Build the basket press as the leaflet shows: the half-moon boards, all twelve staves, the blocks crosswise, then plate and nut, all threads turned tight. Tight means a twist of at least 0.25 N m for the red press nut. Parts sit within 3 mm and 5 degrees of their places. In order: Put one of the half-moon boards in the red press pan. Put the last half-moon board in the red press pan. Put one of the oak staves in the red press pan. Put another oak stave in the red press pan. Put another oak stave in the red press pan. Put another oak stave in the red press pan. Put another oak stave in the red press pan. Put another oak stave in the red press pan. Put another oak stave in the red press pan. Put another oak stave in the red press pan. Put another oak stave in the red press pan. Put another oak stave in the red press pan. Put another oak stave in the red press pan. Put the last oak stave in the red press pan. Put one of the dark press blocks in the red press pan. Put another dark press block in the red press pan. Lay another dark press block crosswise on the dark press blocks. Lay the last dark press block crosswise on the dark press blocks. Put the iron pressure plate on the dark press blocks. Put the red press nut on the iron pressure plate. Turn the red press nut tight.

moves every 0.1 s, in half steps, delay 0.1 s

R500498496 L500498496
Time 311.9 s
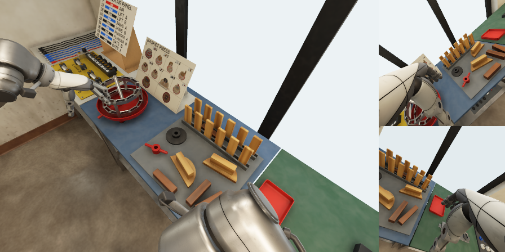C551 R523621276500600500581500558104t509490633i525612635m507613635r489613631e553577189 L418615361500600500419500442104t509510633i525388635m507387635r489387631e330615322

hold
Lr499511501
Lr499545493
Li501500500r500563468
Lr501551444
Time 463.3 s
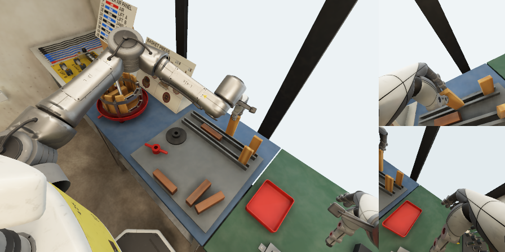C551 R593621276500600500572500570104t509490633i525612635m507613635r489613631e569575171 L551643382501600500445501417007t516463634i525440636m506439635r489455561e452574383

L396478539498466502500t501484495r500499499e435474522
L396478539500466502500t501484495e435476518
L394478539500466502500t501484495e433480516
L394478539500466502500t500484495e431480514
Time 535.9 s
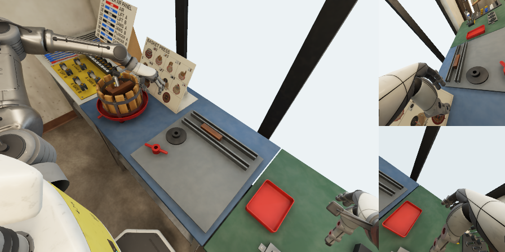C551 R593621276500600500572500569104t509490633i525612635m507613635r489613631e569575171 L463650425512599503401512502044t514480634i525419635m506419635r489457571e362569383

L557522482502478496500
L543518487502482496500e545488515
L541518487500484496500e531514518
L547524485500484496500
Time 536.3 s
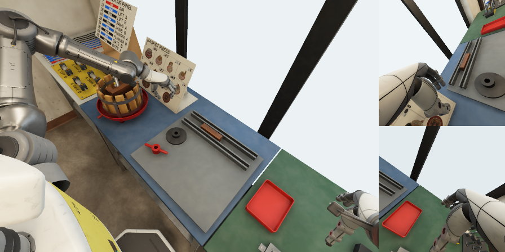C551 R593621276500600500572500570104t509490633i525612635m507613635r489613631e569575171 L475654423514599506402514486044t514480634i525419635m506419635r489457571e372565386

L557532482500480496500
L565534484500474496500
L577536483500470494500
L589540480502466494500
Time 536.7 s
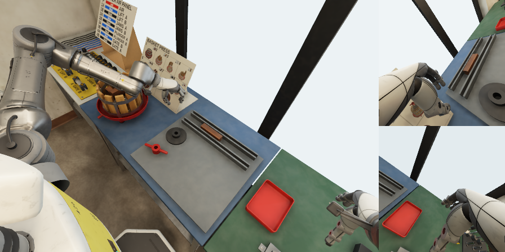C551 R593621276500600500572500569104t509490633i525612635m507613635r489613631e569575171 L488660420514599507406515471044t514480634i525419635m506419635r489457571e376578391

L597544478502462494500e582586529
L599544476502462494500
L599544476502462494500
L597544476502464496500
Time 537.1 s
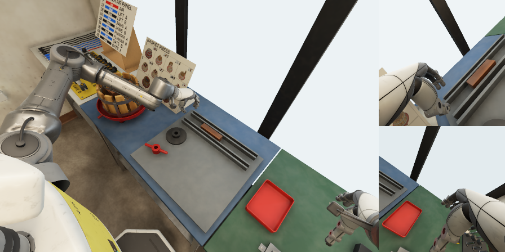C551 R593621276500600500572500570104t509490633i525612635m507613635r489613631e569575171 L509669416515598511417519447044t514480634i525419635m506419635r489457571e392595397

L585538479502468496500
L567530482502474498500
L537520488502484498500
L514508493
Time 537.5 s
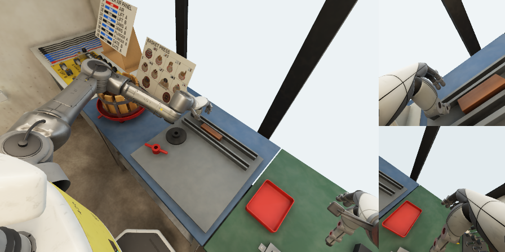C551 R593621276500600500572500570104t509490633i525612635m507613635r489613631e569575171 L525676412514598514431520431044t514480634i525419635m506419635r489457571e412608397

hold
hold
hold
L498500500
L498500500
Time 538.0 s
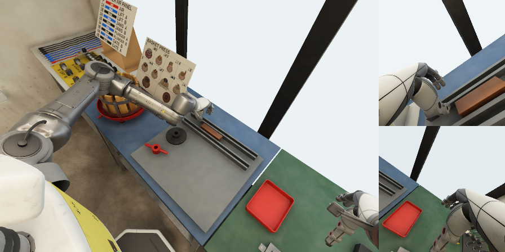C551 R593621276500600500572500570104t509490633i525612635m507613635r489613631e569575171 L526677412515598515432521430044t514480634i525419635m506419635r489457571e415610397

L496502502
hold
hold
hold
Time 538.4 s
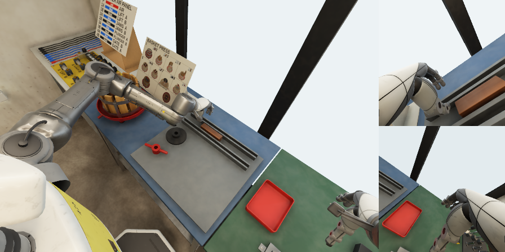C551 R593621276500600500572500570104t509490633i525612635m507613635r489613631e569575171 L526677412515598515432521430044t514480634i525419635m506419635r489457571e414610397

L496520500e506510498
L496540500e508524496
L502542494e518526495
L511528487e524520495
